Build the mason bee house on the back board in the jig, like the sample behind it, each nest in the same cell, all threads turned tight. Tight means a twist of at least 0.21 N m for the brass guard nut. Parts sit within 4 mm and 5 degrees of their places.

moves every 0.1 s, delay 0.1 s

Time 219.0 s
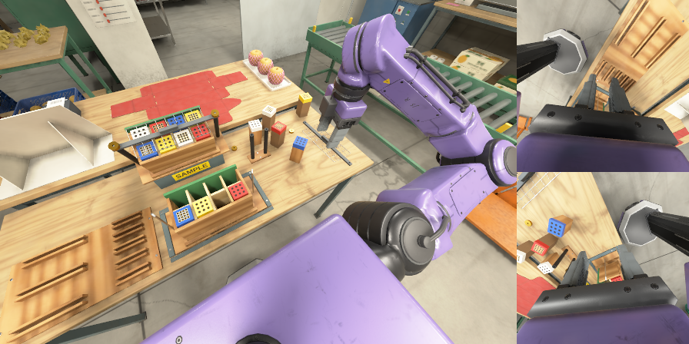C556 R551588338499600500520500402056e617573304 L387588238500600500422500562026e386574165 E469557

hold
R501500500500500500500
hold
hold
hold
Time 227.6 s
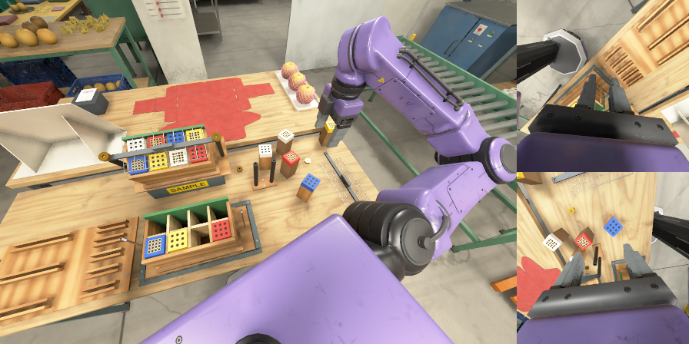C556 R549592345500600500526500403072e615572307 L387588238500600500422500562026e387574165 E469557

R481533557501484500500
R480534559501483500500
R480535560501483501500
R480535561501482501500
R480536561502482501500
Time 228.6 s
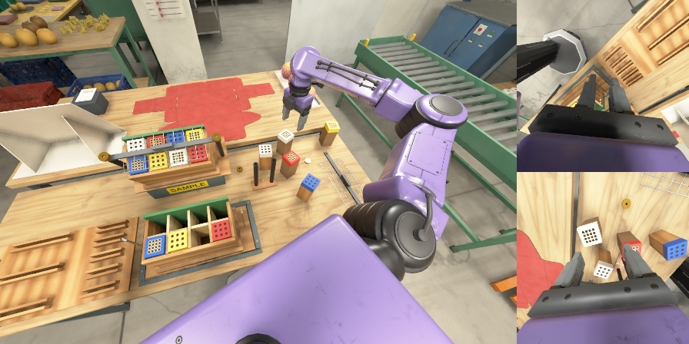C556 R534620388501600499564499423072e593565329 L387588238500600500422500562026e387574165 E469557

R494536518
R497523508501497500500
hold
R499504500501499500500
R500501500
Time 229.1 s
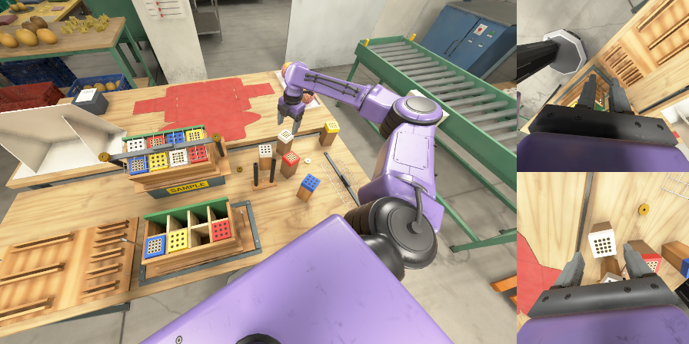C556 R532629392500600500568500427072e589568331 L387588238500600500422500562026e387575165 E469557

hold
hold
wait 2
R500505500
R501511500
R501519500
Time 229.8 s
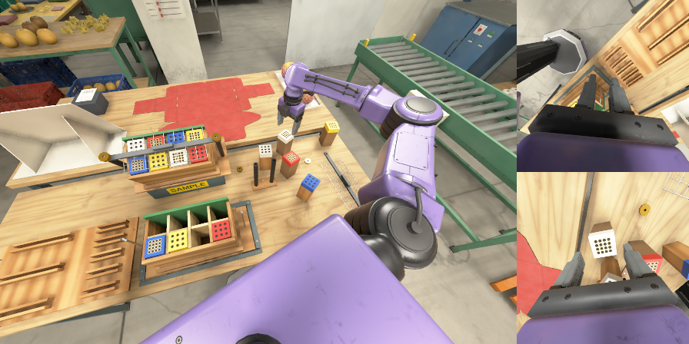C556 R532630392500600500568500427072e590568331 L387588238500600500422500562026e387575165 E469557

R502524500
R501524500
R501521500
R500514500
hold
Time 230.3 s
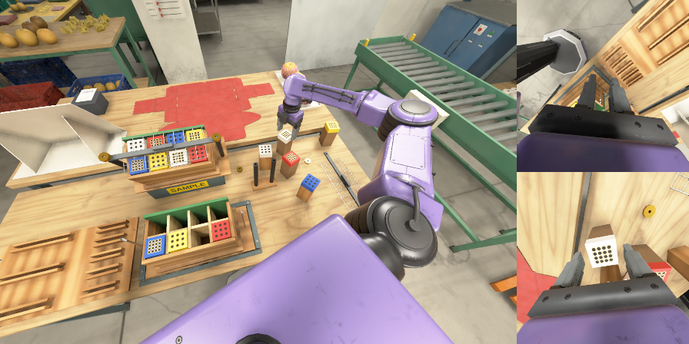C556 R533639392500600500568500427072e589570332 L387588238500600500422500562026e387575165 E469557

hold
hold
hold
R500500500500500500476
hold
hold
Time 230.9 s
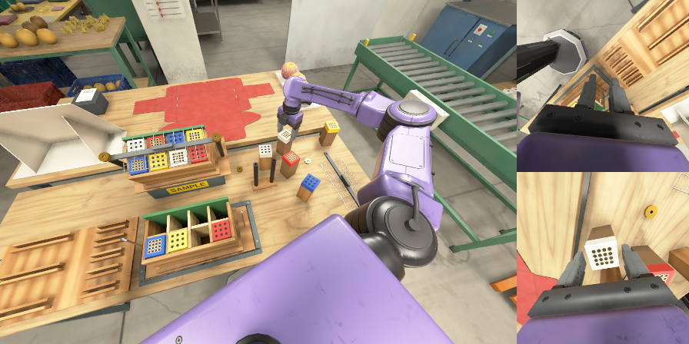C556 R533640392500600500568500427051e589570332 L387588238500600500422500562026e387575165 E469557

hold
hold
R500500500500500500496
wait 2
R500491500
R500480499
R499463498
R498450495
R493439489500501500500
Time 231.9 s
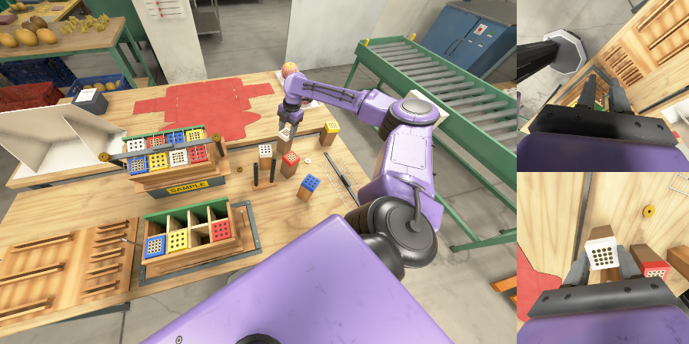C556 R533635392500600500568500427051e590569331 L387588238500600500422500562026e387575165 E469557

R489434482500502500500e504484496
R482434473500503500500e503484496
R476438464499504500500
R471445456499505500500
R466452450499506500500
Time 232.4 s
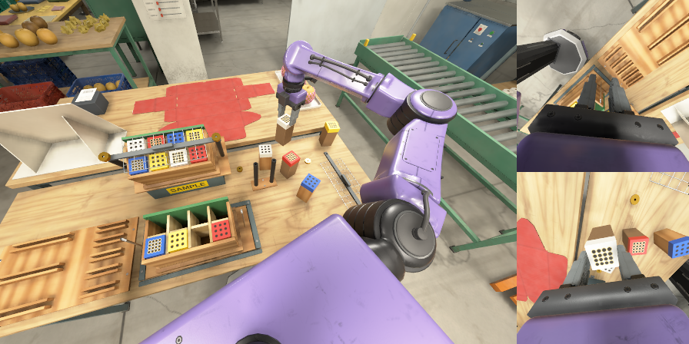C556 R527609384500600501566501424051e591561329 L387588238500600500422500562026e387574165 E469557

R463460445499507500500
R461467441499508500500
R460473439499508500500e489482502
R459478437499508500500
R458483436499508499500
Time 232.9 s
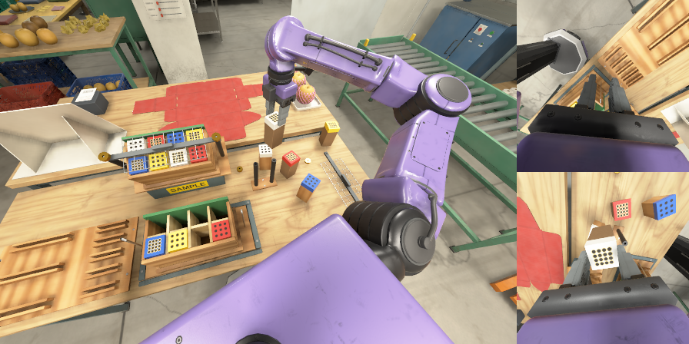C556 R513594362499600501558501418051e589553329 L387588238500600500422500562026e387574165 E469557

R457487435500508500500
R457490435499508500500
R456492434499508500500e470475504
R457493435499508500500e465474504
R456494434499509500500e460473503
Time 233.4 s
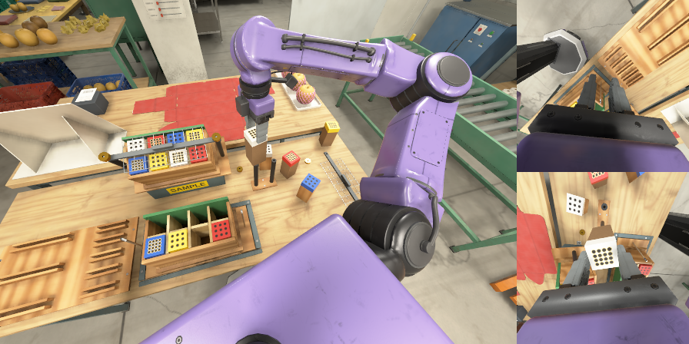C556 R499590340500600501550501413051e581545330 L387588238500600500422500562026e387574165 E469557

R456495435500509500500e456471500
R456495434499509500500e452470497
R456495434500508500500e449470493
R456494434499508501500e447471489
R456495434499508501500e445472485
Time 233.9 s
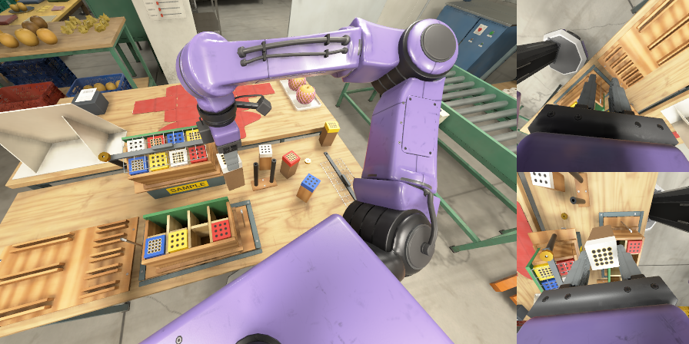C556 R480587313501600501539501408051e560532329 L387588238500600500422500562026e387574165 E469557

R457496434499508501500e443474481
R457501435499508500500e441477478
R459508438500507500500e442483477
R466519448
R475528462499504501500
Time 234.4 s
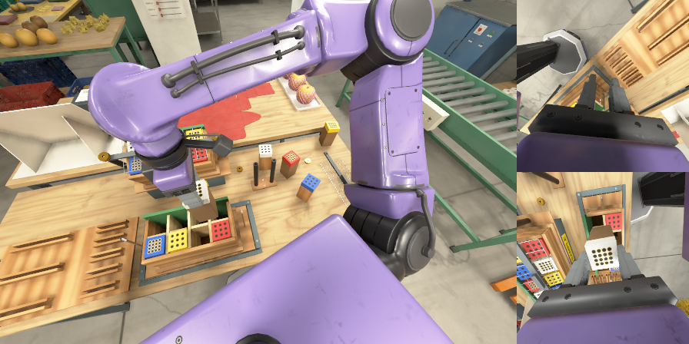C556 R464587288501600501529501404051e538523321 L387588238500600500422500562026e387574165 E469557

R485530478499503501500
R493526490499503501500
R498517496
hold
hold
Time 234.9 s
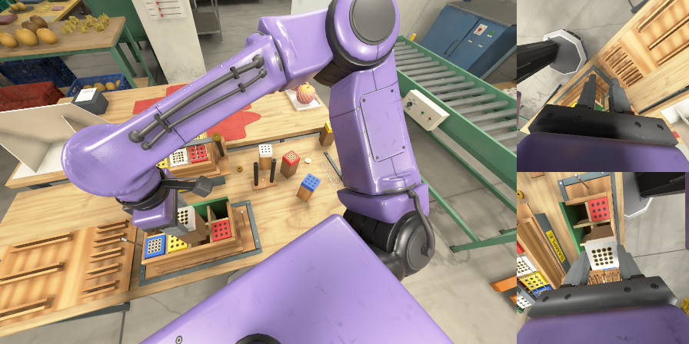C556 R459596281500600500526500403051e532524319 L387588238500600500422500562026e387574165 E469557

hold
hold
hold
hold
R500504501
R500508501
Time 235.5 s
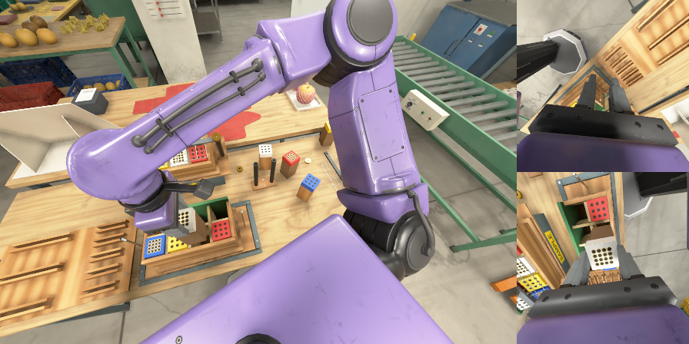C556 R459597281500600500526500403051e532524320 L387588238500600500422500562026e387574165 E469557

R501511501
R501512501
R501511501e497506505
R500509500
R500508500
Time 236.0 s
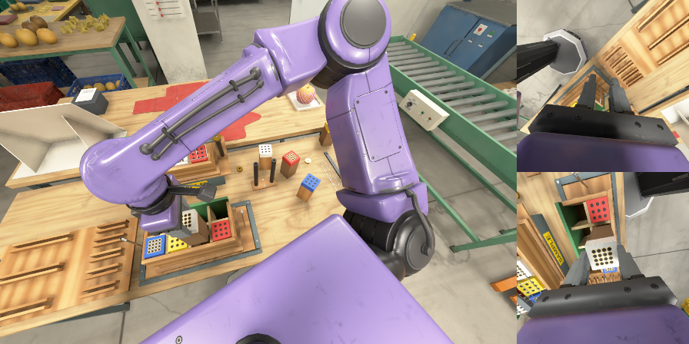C556 R460601281500600500526500403051e531526320 L387588238500600500422500562026e387574165 E469557

R500507500
R500508500
R500508500
R500513500
R501519500
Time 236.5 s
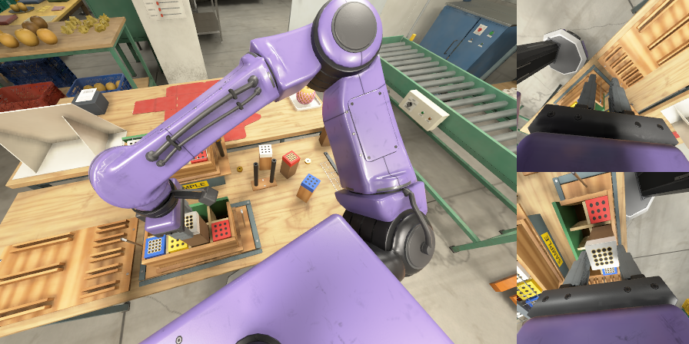C556 R459605281500600500526500403051e529528322 L387588238500600500422500562026e387575165 E469557

R501528500e492512505
R500536500e489516507
R500542501e487519507
R500544501e486519506
R501544501e486519505
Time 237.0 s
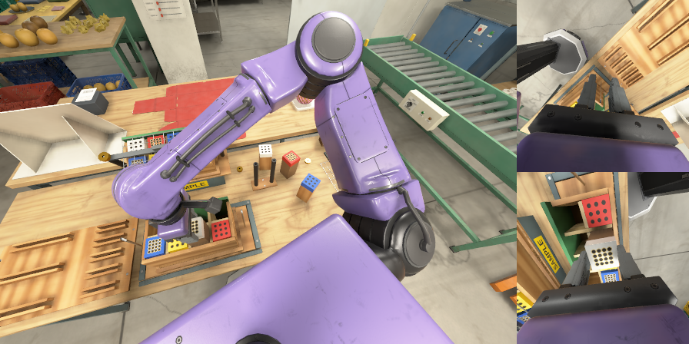C556 R459618281500600500526500403051e525533324 L387588238500600500422500562026e387574165 E469557

R501542500e486518505
R501535500e488516504
R501526500
R500516500
hold
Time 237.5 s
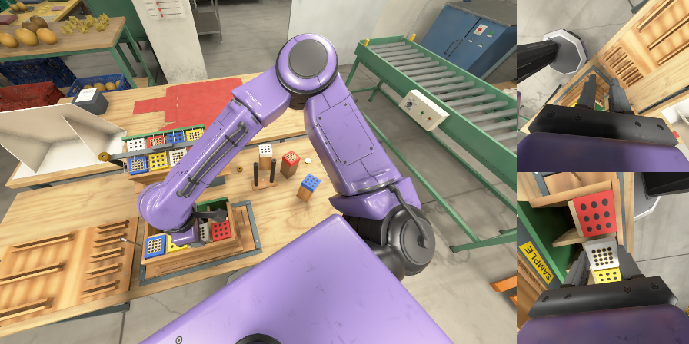C556 R460631281500600500526500403051e521538325 L387588238500600500422500562026e387574165 E469557

hold
hold
hold
hold
R500502500500500500510
R500502500500500500506
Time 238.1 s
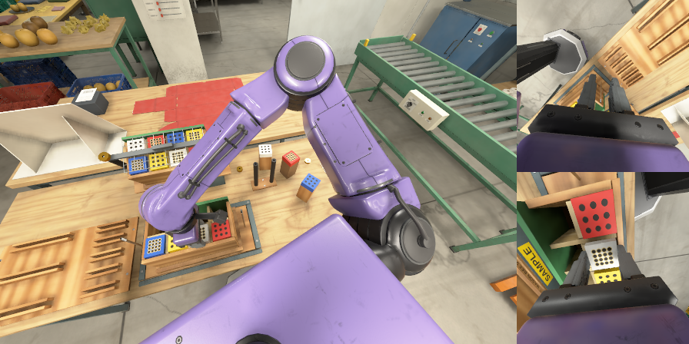C556 R459631281500600500526500403053e520539325 L387588238500600500422500562026e387575165 E469557

hold
hold
R501494500
R500485500
R505473505
